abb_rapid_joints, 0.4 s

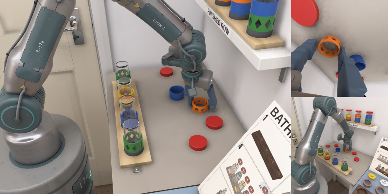R joints -21 26 110 21 38 -71, 513 242 23, 4 26 -97, -97 25 3, 63. Torso joints 32. Camera 509 -570 639, -16 79 -59, 99 16 -5
MoveAbsJ [-20.6,26.0,109.9,21.4,38.5,-71.1], vmax, fine, tool0;
g_MoveTo 62.9;
Set_torso [32.5];

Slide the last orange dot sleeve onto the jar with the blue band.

MoveAbsJ [-20.5,26.5,109.8,21.5,38.2,-71.3], vmax, fine, tool0;
g_MoveTo 50.9;
